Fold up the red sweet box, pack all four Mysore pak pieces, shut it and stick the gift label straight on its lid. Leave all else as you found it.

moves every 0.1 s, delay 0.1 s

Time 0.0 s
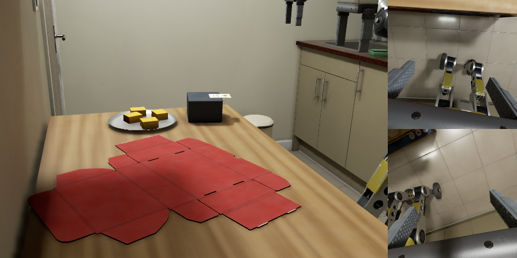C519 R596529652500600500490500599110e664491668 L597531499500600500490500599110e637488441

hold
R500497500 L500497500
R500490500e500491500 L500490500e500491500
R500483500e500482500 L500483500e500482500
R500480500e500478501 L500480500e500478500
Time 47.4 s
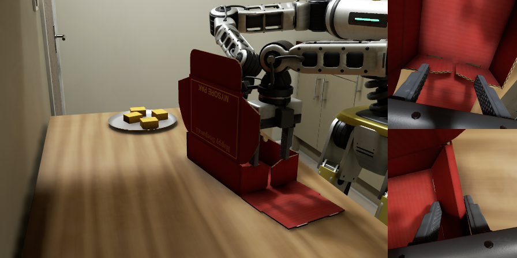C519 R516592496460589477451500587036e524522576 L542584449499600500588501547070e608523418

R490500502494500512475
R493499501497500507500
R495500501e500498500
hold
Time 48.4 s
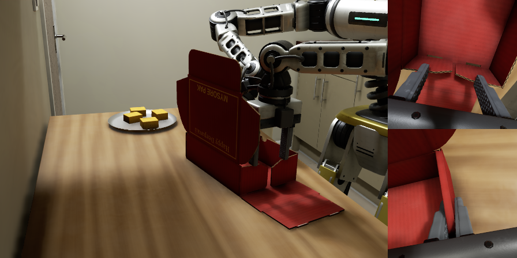C519 R512593497444577468451500587009e525525579 L542584449498600500588502548070e608523418

R498517500
R498521500501501499504
R499521500
R499517501501501499524
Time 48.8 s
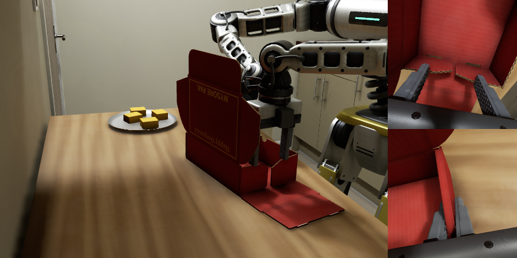C519 R512595497443576468451500587010e525527579 L542584449498600500588502548070e608523418

R498515502503501501500
R497512503505501503500 L501508500500499499500
R496512505508501505500 L501499499500493499500
R495511505508501506500 L501490499500485499460
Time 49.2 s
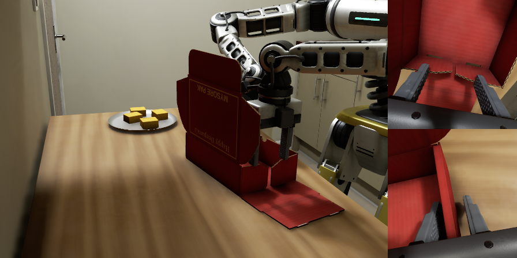C519 R512596497443577472451495587034e525527577 L542584449499600500587501549070e608523418

R497506502503501504500 L501483498500480500460
R499500499496501500500 L503481494500478500460
R500495497492501498500e500498509 L512489483500474500470
R500491496491501498500e500496509 L520498473501468500500
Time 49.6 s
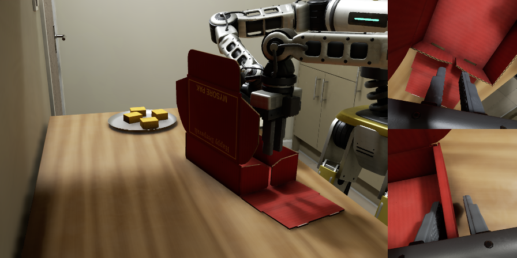C519 R512595498443577474451494587034e525527576 L544578447499600499569501572007e609521417

R501492497495500499500 L525505467501465500500
L526508466500465499500
L523513467500465499500e528503487
L521518468500465500500e527503489
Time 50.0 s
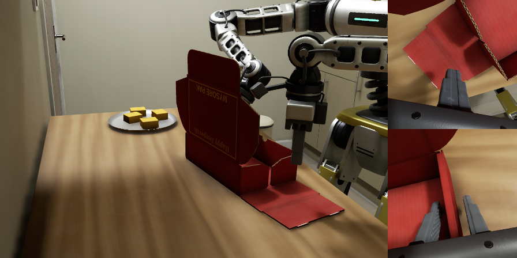C519 R512593497444577469451500587034e525525579 L555580433500600499525501597000e621522410

L519523469500465500500
L517526469500466500500
L516528470500465500500
L515526472500467500500
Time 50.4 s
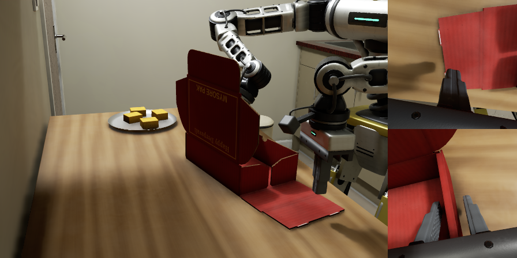C519 R512593497444577469451500587034e525525579 L563589420500600500475500597000e632525407

L510517482500480500500
L503506493500493500500
hold
hold
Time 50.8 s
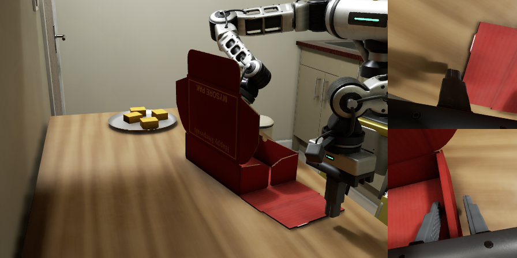C519 R512593497444577469451500587034e525525579 L566595414500600500451500587000e637527406

hold
hold
hold
R501500501
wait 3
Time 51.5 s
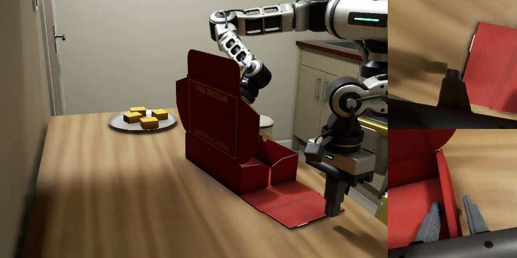C519 R512593497444577469451500587034e525525579 L566595414500600500452500588000e636527406

R497500499500499500474 L500511503500499500500
R496500498 L499519506500498500500
R497500499499499500500 L497515509
R499500499 L494505510
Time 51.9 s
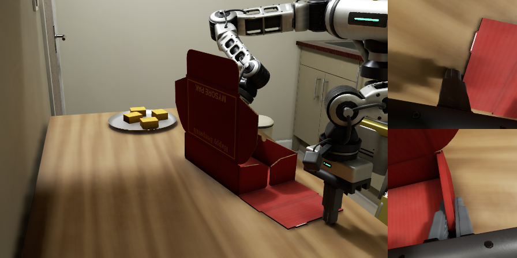C519 R511593497444577469451500587009e525525579 L566600415500600500450500587000e636529406

L495500508
R500500500500500500497 L497499504
R501500499500500500505 L498492503
L498484504e501491498
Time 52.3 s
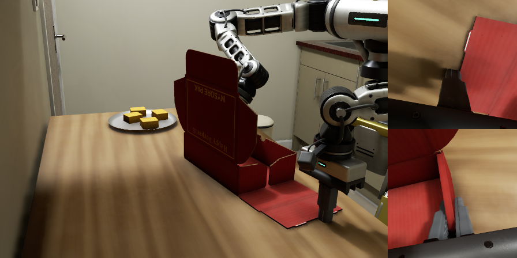C519 R511593497444577468450500587009e525525580 L564600417501600499450501587000e634530407

L497475505e499487498
L495469508
L494467511
L492467515
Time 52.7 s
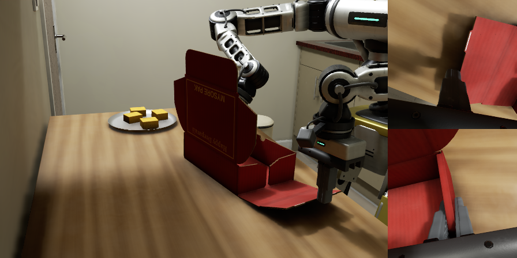C519 R511593497444577468451500587009e525525580 L563589419500600499450501587000e633526406

L490468518
L491472517502500501500
L499485502504500502500
L509500484507500504500
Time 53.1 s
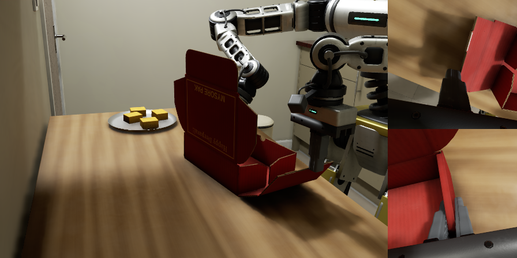C519 R511593497444577468451500587009e525525580 L560577425500600501450499587000e630522407

L514521473509500505500
L514534474510500505500
L509526484506500503500
L503509494502500502500
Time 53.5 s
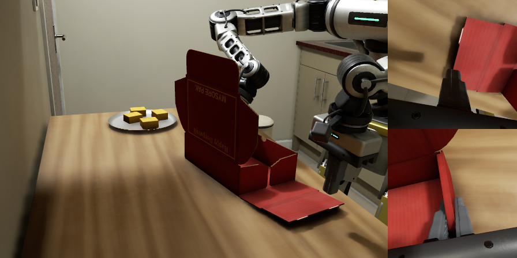C519 R511593496444576468450500587009e525525580 L566587416493599513450485586000e640525405

hold
L500500500
L500504500499500499500
L500523498492500495500e489501502
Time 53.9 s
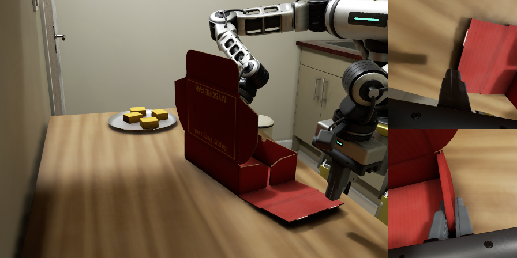C519 R511593497444576468450500587009e525525580 L566587415492599514451484586000e642526405

L500539498486500492500e480507505
L496531504489500494500
L493511512
L494495510502500502500
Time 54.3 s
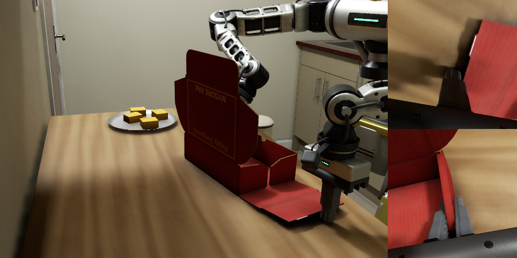C519 R511593497444576468450500587009e525525580 L565599416500600500450500587000e635528406

L497488505506500504500
L498485504512500507500
L497485505517500509500
L497485506522500512500
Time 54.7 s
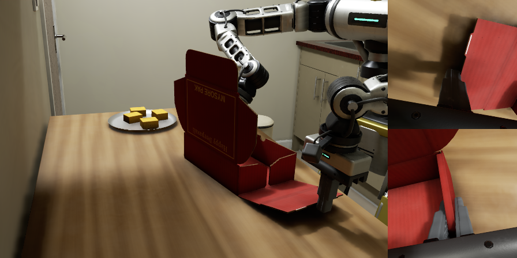C519 R511593497444576468450500587009e525525580 L563594418493599512450487586000e637528406

L496485508526500514500
L495484510527500515500
L493485511526500515510
L493487512524500514507
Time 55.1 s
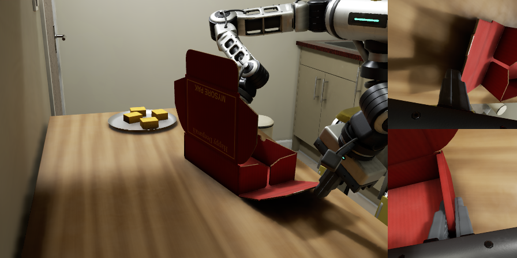C519 R511593497444577468450500587009e525525580 L561588422474585546457447574000e646530405

L493489512522500512517
L493492513517500509500e502507502
L492496515512500507532
L491497517506500504500
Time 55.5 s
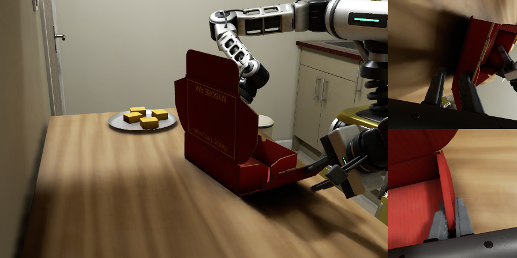C519 R511593497444577468450500587009e525525580 L558584427462564567468423555036e649535406

L490497519502500501525
L487496523
L485496526500500500507
L484498529502500501500
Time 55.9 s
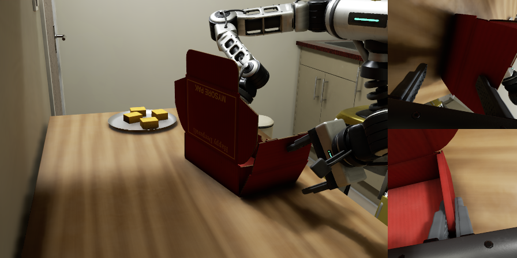C519 R511593497444576468450500587009e525525580 L553582435460560569470420552082e646537406

L484499529503500502500
L487500524503500501500
L491498518502500501489
L492498514
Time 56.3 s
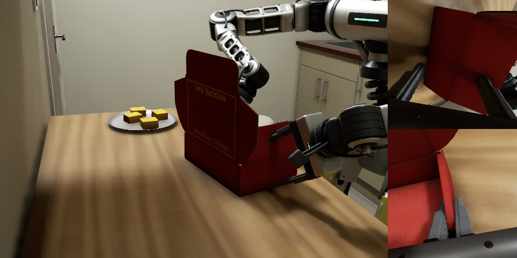C519 R511593497444576468450500587009e525525580 L547582446459557571471418549082e642539408

L493500514499500500484
L493503513492500495500e486490500
L494505512484501490497
L494505510477501487500
